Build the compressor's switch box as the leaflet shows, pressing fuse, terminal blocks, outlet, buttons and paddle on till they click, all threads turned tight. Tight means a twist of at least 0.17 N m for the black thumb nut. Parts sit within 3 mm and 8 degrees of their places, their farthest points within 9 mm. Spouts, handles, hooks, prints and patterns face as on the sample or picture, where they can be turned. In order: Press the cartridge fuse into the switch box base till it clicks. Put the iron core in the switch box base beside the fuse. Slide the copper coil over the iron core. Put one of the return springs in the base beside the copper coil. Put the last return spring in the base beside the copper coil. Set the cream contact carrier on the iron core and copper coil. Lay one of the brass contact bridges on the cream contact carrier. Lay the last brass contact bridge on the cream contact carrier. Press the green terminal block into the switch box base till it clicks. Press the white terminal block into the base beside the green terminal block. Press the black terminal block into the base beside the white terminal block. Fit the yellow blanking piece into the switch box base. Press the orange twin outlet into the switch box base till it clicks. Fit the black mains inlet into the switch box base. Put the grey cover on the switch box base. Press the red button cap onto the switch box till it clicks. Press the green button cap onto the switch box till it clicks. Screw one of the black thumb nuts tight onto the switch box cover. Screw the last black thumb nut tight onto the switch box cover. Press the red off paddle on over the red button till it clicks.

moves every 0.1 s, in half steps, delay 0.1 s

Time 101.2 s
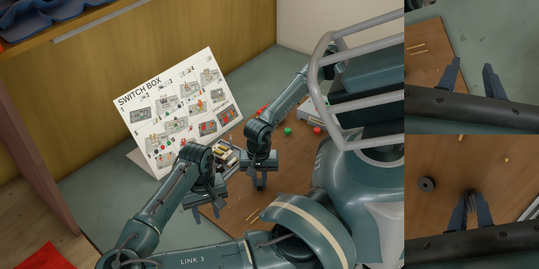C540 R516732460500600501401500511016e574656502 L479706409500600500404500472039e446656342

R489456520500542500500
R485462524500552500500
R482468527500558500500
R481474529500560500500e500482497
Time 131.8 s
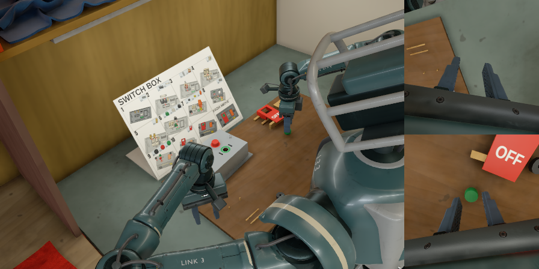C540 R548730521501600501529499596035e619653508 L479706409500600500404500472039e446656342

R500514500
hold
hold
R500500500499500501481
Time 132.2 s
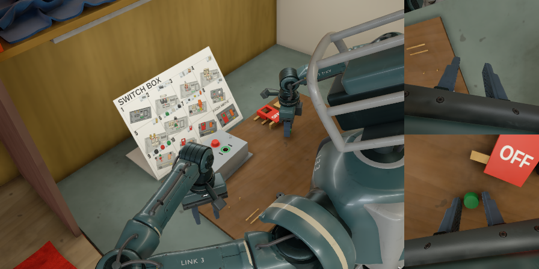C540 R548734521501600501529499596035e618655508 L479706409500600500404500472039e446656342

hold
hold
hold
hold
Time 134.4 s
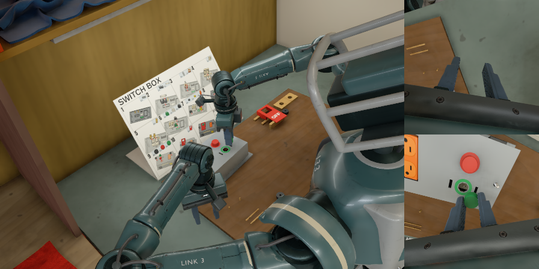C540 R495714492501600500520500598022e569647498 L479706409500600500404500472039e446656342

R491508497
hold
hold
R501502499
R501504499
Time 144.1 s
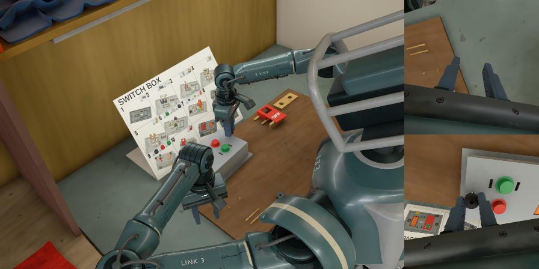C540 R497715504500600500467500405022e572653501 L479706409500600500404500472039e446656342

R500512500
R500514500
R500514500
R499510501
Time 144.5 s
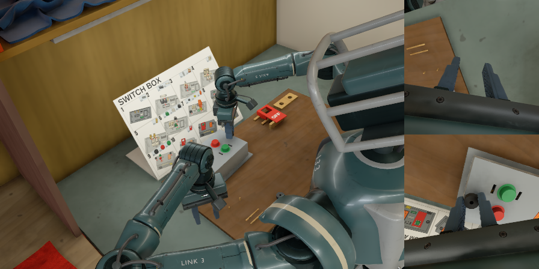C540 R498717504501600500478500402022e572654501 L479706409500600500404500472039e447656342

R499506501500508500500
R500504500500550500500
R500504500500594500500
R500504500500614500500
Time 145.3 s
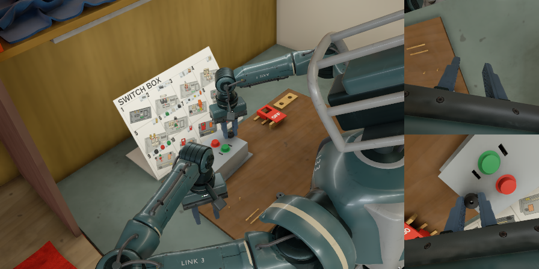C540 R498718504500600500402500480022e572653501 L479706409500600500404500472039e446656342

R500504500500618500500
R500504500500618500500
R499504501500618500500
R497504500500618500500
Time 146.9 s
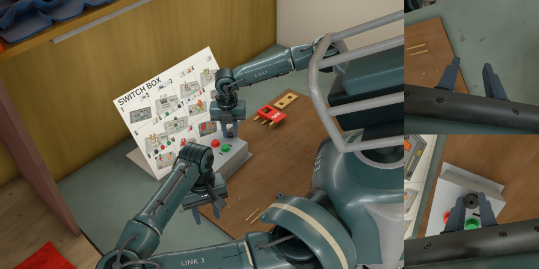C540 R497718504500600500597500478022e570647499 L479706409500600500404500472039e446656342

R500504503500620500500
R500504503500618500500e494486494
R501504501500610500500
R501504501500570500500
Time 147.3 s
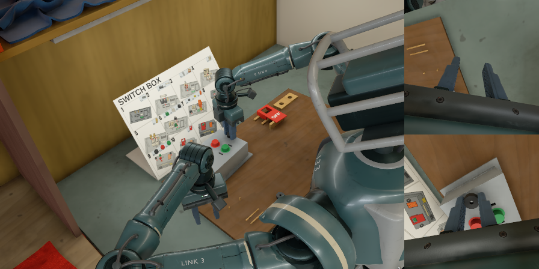C540 R497718504500600500544500410022e570644498 L479706409500600500404500472039e446656342

hold
hold
hold
R501504501500452500510
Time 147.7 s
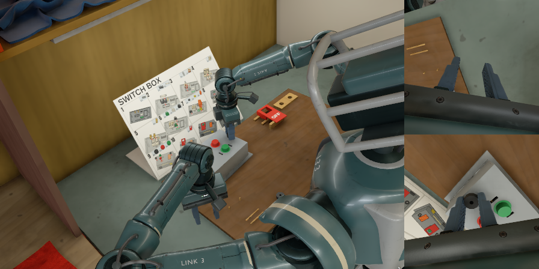C540 R497718504500600500525500403022e569643498 L479706409500600500404500472039e446656342

R501504501500402500507
R501504501500386500500
R500500500500384500500
R499498499500384500500
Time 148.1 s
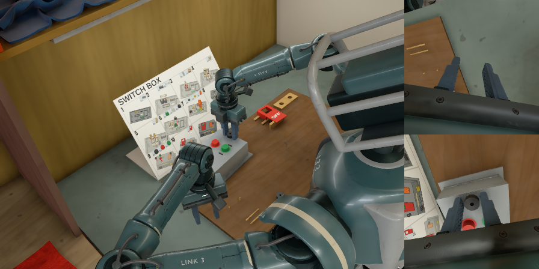C540 R498719504500600500581500441029e570646499 L479706409500600500404500472039e446656342

R499498501500382500500
R500500500500382500500e501504501
R500500500500384500500
R500500500500384500500
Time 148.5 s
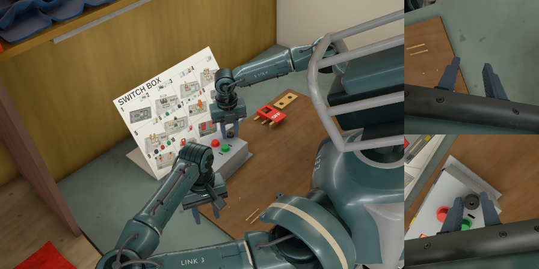C540 R497718504501600500596499527029e570648499 L479706409500600500404500472039e447656342

R500500500500384500500
R500500500499384501500
R500500500499384501500
R500500500500384500500
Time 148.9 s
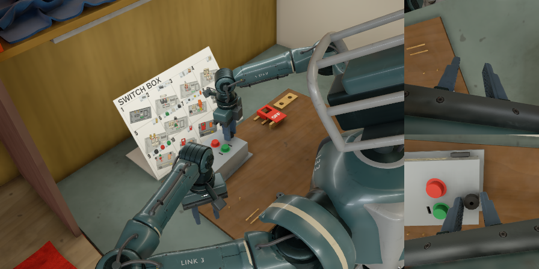C540 R497718504500600500541500591029e571650500 L479706409500600500404500472039e446656342

R500500500500384500500
R500500500500386500500e500502500
R500500500500384500500
R499498499500382500500
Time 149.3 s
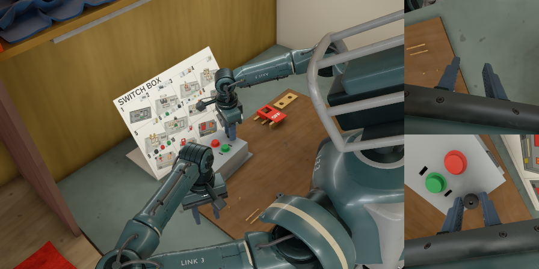C540 R498718504501600500455500589029e571652500 L479706409500600500404500472039e446656342

R500500500500384500500
R500500500500384500500
R500500500500384500500
R500500500500384500500
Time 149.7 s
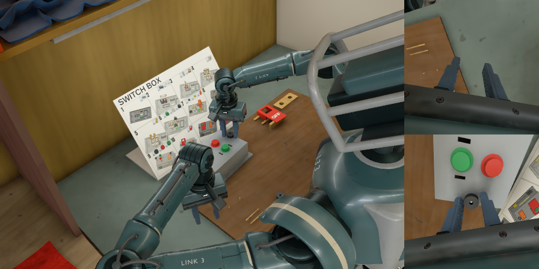C540 R497718504500600501402500521029e571653500 L479706409500600500404500472039e447656342

R500500500500384500500e500498500
R500500500499384499500
R500500500500384500500
R500502500500384500500
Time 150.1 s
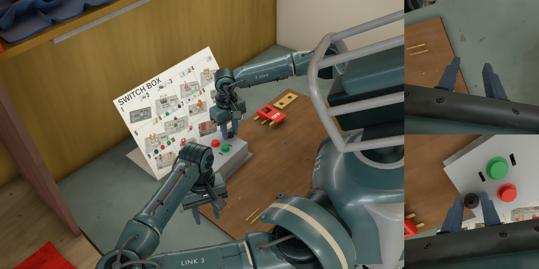C540 R497718504501600500422501438029e571654500 L479706409500600500404500472039e446656342

R499498501500392500500
R500498500500434500500
R500500500500476500500
hold
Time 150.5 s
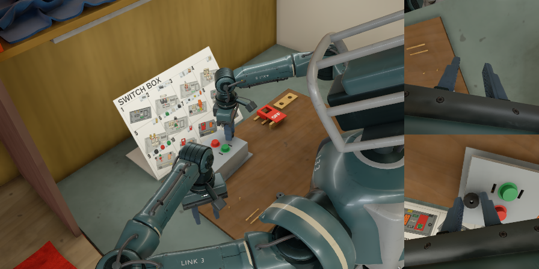C540 R498718504500600500473500404029e572655501 L479706409500600500404500472039e446656342

hold
R500500500500550500488
R500500500500600500500
R500500500500614500500
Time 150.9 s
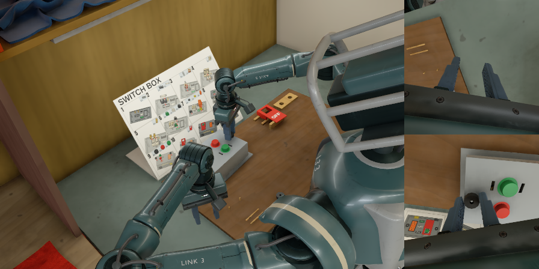C540 R497718504500600500450500413023e572655501 L479706409500600500404500472039e446656342

R500502500500616500500e499492499
R500502500500616500500
R500502500500616500493
R499502499500616500504
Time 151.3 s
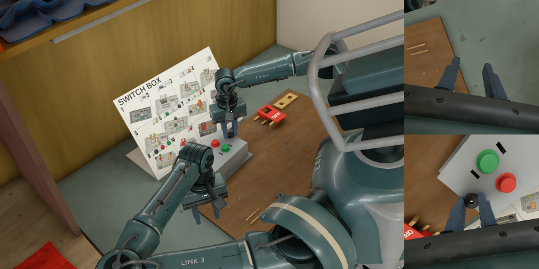C540 R498718504500600500400500495022e572654501 L479706409500600500404500472039e446656342

R499502499500616500500
R499502499500618500500e497488497
R499502499500616500500
R499502499500614500500
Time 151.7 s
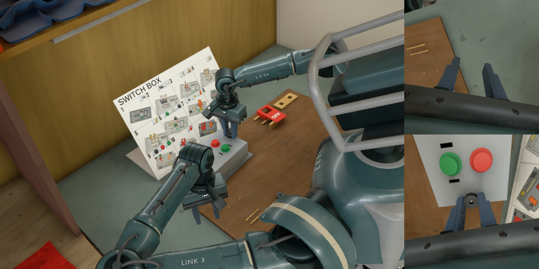C540 R498718504500600500426500567022e571652500 L479706409500600500404500472039e447656342

R497502500500614500500
R497502500500618500500
R497502500500618500500
R497502500500614500500
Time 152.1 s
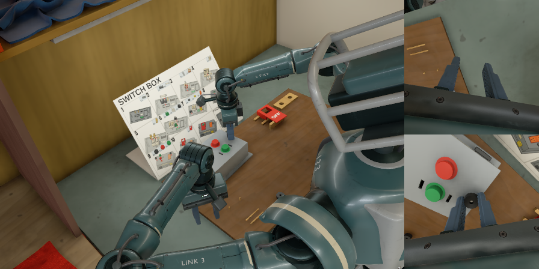C540 R498718504500600500505500600022e571651500 L479706409500600500404500472039e447656342

R499502501500616500500
R499502501500616500500e496486496
R499502501500618500500
R499502501500616500500
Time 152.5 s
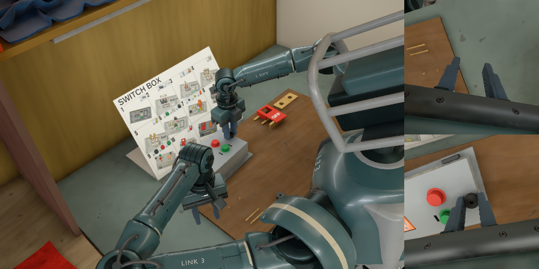C540 R498718504500600500580500560022e571649500 L479706409500600500404500472039e447656342

R499502501500616500500
R500504503500616500500
R500504503500614500500
R500504503500616500500
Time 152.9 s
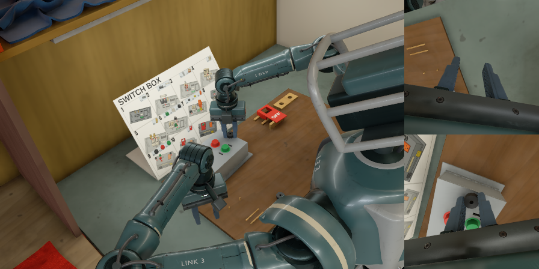C540 R497718504500600500597500476022e570647499 L479706409500600500404500472039e446656342

R500504503500618500500
R500504503500616500500e494484494
R503504503500608500500
R503504503500568500500
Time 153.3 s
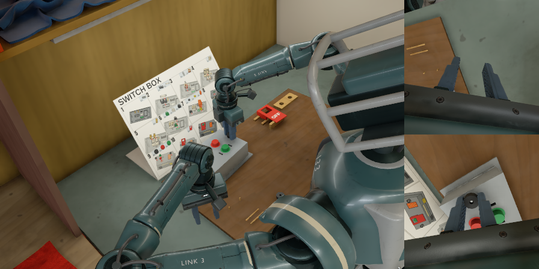C540 R497718504500600500543500410022e570644498 L479706409500600500404500472039e446656342

hold
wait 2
R500500500500500500500
hold
hold
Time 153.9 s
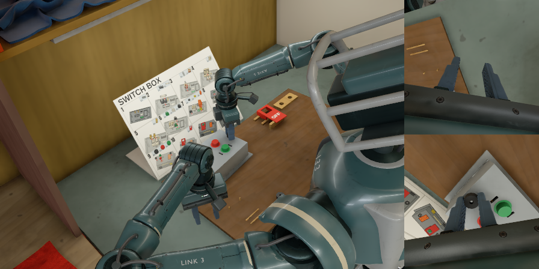C540 R497718504500600500524500403022e569643498 L479706409500600500404500472039e446656342

hold
R501502501500450500510 L519498512500494500497
R501502501500400500508 L537498528500490500500
R501502501500384500500 L557500542500486500500
R500500500500384500500 L570506551500482500500
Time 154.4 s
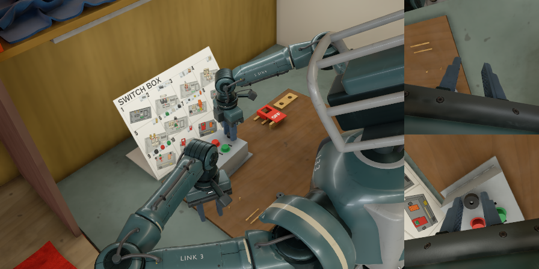C540 R497718504500600500567500426030e570645499 L484706413500600500406500467036e446656352

R500500500500384500500 L577510556500480500500
R500500500500384500500 L580514556501480499500e517496603
R500500500500384500500 L580518558501478499500
R500500500500384500500e501504501 L578520557500478500500
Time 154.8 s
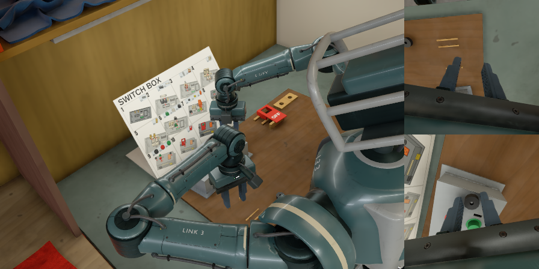C540 R497719504500600500600500494030e570648499 L499708424500600499411500455036e448655370

R499500501500384500500 L578524554500480500500
R500500500500382500500 L578528557501480499500
R500500500500384500500 L576534554501480499500
R500500500500384500500 L569538550501482499500
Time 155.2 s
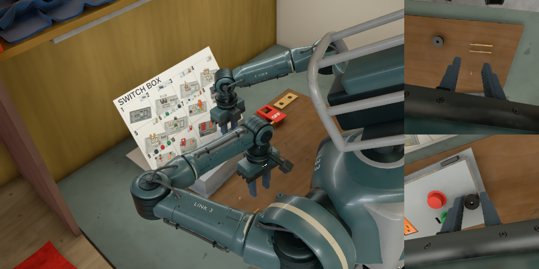C540 R497719504501600500568499573030e571649500 L517713437500600499419499441036e457657392

R500498500500382500500 L556542540501486499500
R499498499500382500500 L541544529500490500500
R499500499500384500500 L523536517500494500500
R500500500500384500500e501504501 L510528507
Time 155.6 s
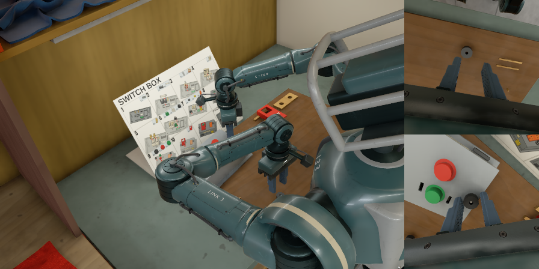C540 R497718504501600501486500599030e571652500 L529722446500600499426499432036e467663405

R500500500500384500500 L503516503
R500500500500384500500
R500500500499384499500
R500500500499384499500
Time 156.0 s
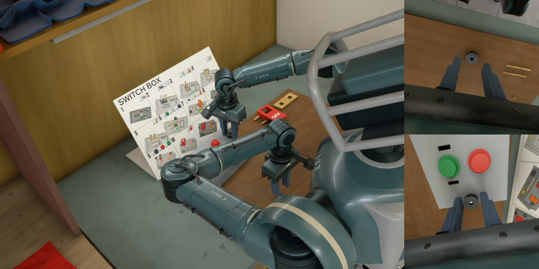C540 R497718504500600501414500552030e571653500 L531726447500600499427499431036e468665406

R500500500500382500500e500498500
R500500500500384500500 L500500500
R500498500500384500500
R500500500500382500500
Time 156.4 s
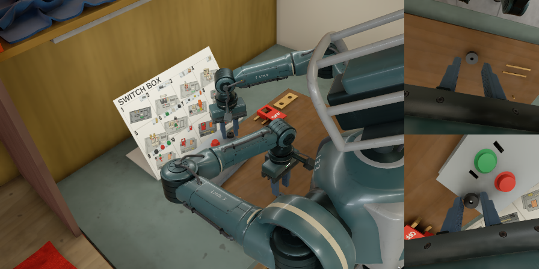C540 R497718504500600501406501466030e571653500 L531726447500600499427500432036e468665406

R500500500500382500500
R500500500500392500500
R500500500500434500500
hold
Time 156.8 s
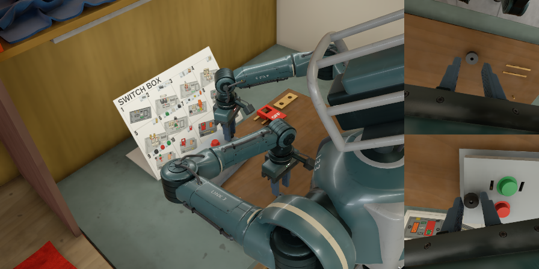C540 R497718504500600500465500406030e572655501 L531726447500600499427500432036e468665406

R500500500500496500500
hold
hold
R500500500500550500487
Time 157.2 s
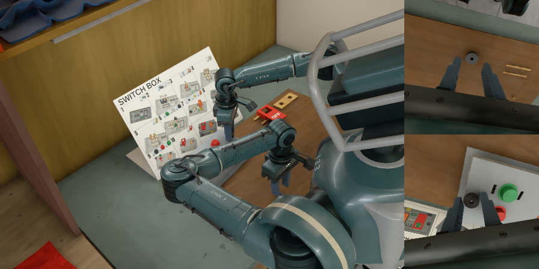C540 R497718504500600500475500403030e572655501 L531726447500600499427500432036e468665406

R500500500500600500500
R500500500500616500500e499492499
R500502500500616500500
R500502500500616500500
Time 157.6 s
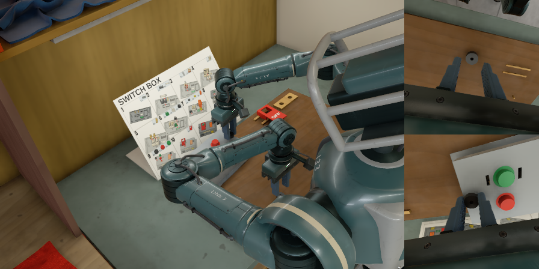C540 R498718504500600500425500433022e572654501 L531726447500600499427500432036e468665406

R500502500500616500493
R499502499500616500500
R499502499500616500504e497488497
R499502499500616500500
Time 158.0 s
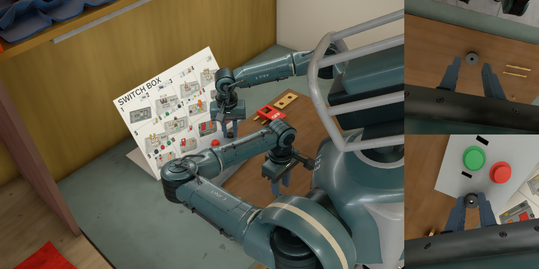C540 R498718504500600500401500516022e572654501 L531726447500600499427500432036e468665406

R499502499500616500500
R497502500500618500500
R497502500500616500500
R497502500500616500500
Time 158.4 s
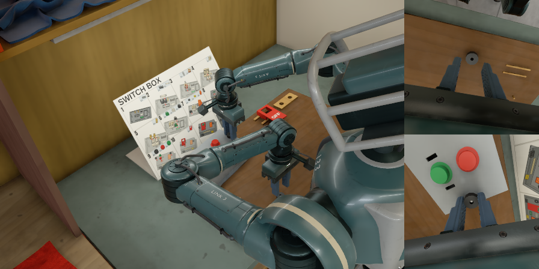C540 R498718504501600500450500587022e571652500 L531726447500600499427500432036e468665406

R499502501500618500500
R499502501500616500500
R499502501500616500500e497490497
R499502501500618500500
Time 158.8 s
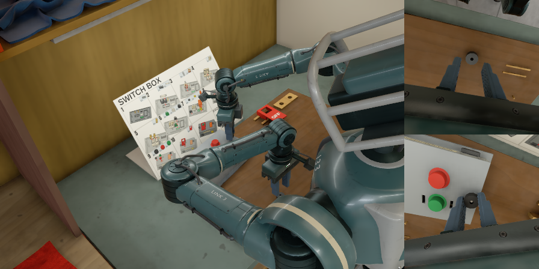C540 R498718504500600500535500593022e571651500 L531726447500600499427500432036e468665406

R499502501500616500500
R499502501500616500500
R499502501500616500500
R499502501500618500500e496488496
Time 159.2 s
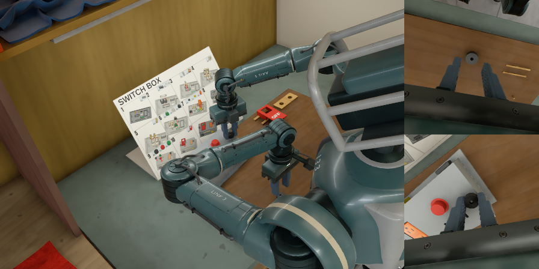C540 R497718504500600500598500521022e570648499 L531726447500600499427500432036e468665406

R500502503500616500500
R500502503500616500500
R500502503500618500500
R500504503500616500500
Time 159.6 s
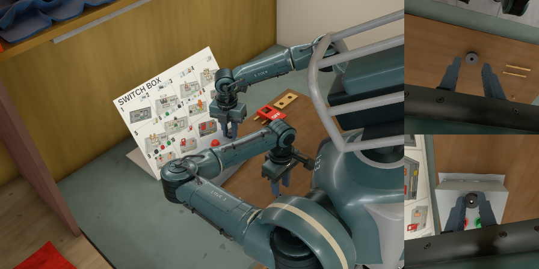C540 R497718504500600500584500446022e570646499 L531726447500600499427500432036e468665406

R501504501501608499500
R501504501501566499500
R501504501500524500500
hold
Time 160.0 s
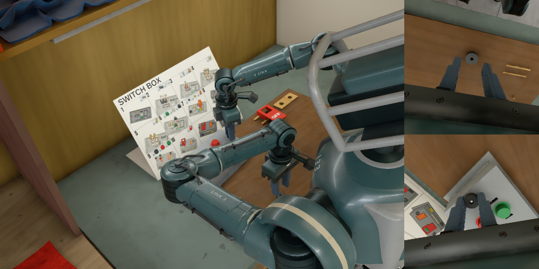C540 R497718504500600500527500404022e569644498 L531726447500600499427500432036e468665406

hold
R500500500500500500500
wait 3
R501502501500448500510 L500518500
R501502501500400500508 L500538500
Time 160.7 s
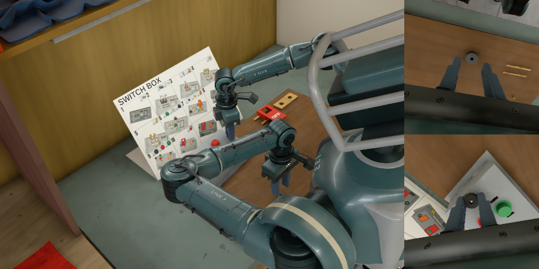C540 R497718504500600500525500403022e569644498 L531726447500600499427500432036e468665406

R501502501500386500500 L500540500
R500500500500384500500 L500532500
R499500499500384500500 L500518500
R499500501500382500500
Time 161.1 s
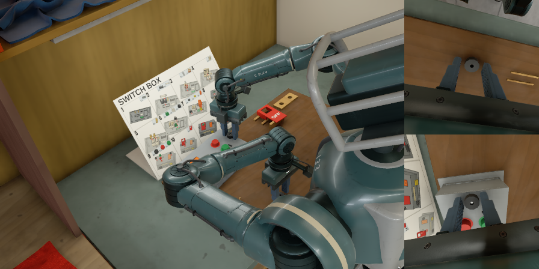C540 R498719504501600500587499451030e570647499 L530734447500600499427499431036e468670406

R500500500500384500500
R500500500499384501500
R500500500499384501500e501502501
R500498500500382500500
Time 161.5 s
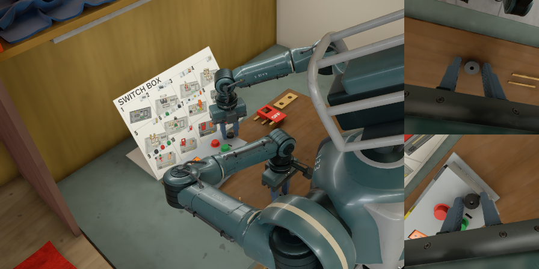C540 R497719504501600500593499537030e571650500 L531735447500600499427500432036e469670406

R499498499500384500500
R499500499500384500500
R500500500500384500500
R500500500499384501500
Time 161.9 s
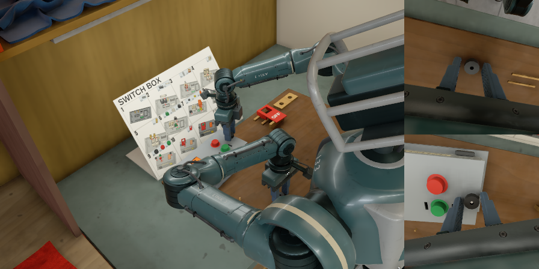C540 R497718504501600500529499596030e571651500 L531735447500600499427500432036e469670406

R500500500499384501500
R500500500500384500500
R500500500500384500500e500500500
R500500500500386500500
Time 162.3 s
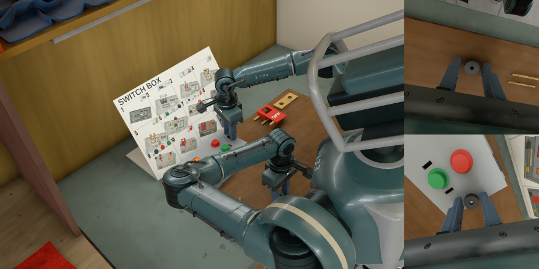C540 R497718504500600500444500583030e571653500 L531735447500600499427500432036e468670406

R500500500500384500500
R500500500500384500500
R499500501500384500500
R500500500500384500500
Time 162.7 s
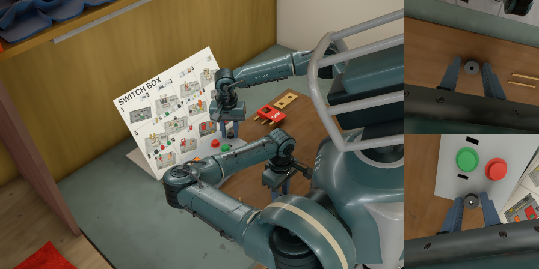C540 R497718504500600500400500509030e571654501 L530735447500600499427500432036e469670406

R500500500500382500500
R500500500500384500500
R500500500500384500500
R500500500500392500500e500500500
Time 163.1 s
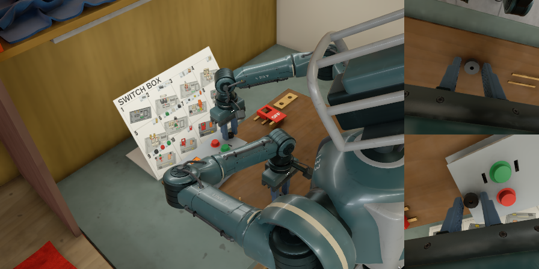C540 R497718504500600500430500428030e572655501 L531735447500600499427500432036e469670406

R500500500500432500500
hold
hold
hold
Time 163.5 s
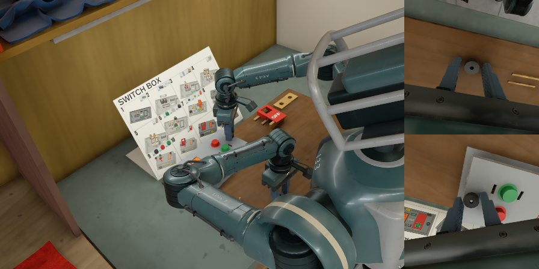C540 R497718504500600500475500403030e572655501 L531735447500600499427500432036e469670406

R500500500500550500487
R500500500500598500500
R500500500500616500500
R500500500500616500500
